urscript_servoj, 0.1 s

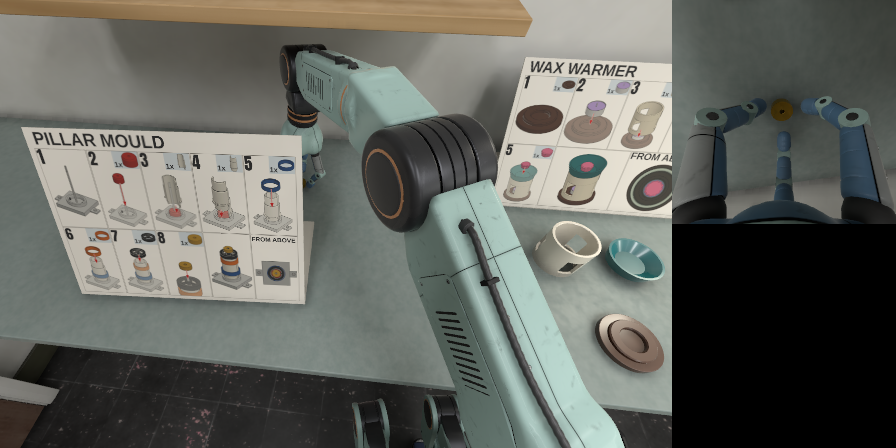R joints -20 44 49 4 75 -30, 594 251 850, -4 13 -99, 66 74 7, 46, tips 0 -31 147, 27 15 147, -27 16 146. Torso joints 124. Base. Camera 63 205 1365, 60 -4 -80, -8 -100 0
servoj([-0.3504, 0.7750, 0.8518, 0.0671, 1.3105, -0.5209])
rq_move(172)
set_thumb([0.000, -0.031, 0.147])
set_index([0.027, 0.015, 0.147])
set_middle([-0.027, 0.016, 0.146])
set_torso([0.124])
set_base([0.000, 0.000, 0.0000])

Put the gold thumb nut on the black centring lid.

servoj([-0.3510, 0.7732, 0.8909, 0.0678, 1.2741, -0.5233])
rq_move(188)
set_thumb([0.000, -0.026, 0.147])
set_index([0.023, 0.014, 0.147])
set_middle([-0.023, 0.014, 0.146])
